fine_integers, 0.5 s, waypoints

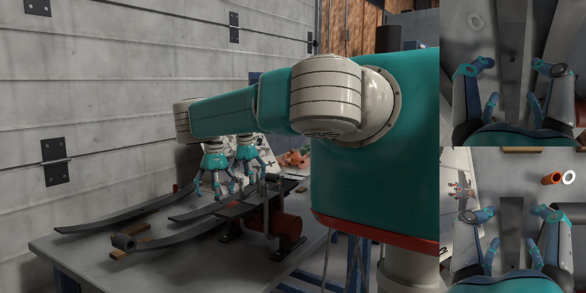R 570 -140 67, 2 -15 -99, -80 59 -11, 73, tips 0 -43 123, 43 0 123, 0 43 123, -43 0 123. L 545 41 63, 0 -1 -100, -60 -80 1, 80, tips 0 47 123, 46 0 123, 0 -47 123, -46 0 123. Base. Camera -201 705 381, 72 -67 -17, -68 -73 -3
56959,-13956,6717,13749,-27626,2216,7299,0,-4329,12331,4338,0,12296,0,4310,12288,-4288,0,12290,54464,4062,6267,29760,-9846,-27,7997,0,4658,12297,4647,0,12287,0,-4679,12313,-4611,0,12323,0,0,0

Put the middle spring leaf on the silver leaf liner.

57201,-14520,2759,13863,-27550,2209,7368,0,-4346,12332,4361,0,12300,0,4303,12293,-4321,0,12293,54613,4138,995,29713,-9974,-43,8047,0,4682,12299,4679,0,12288,0,-4713,12313,-4643,0,12324,-1,0,2
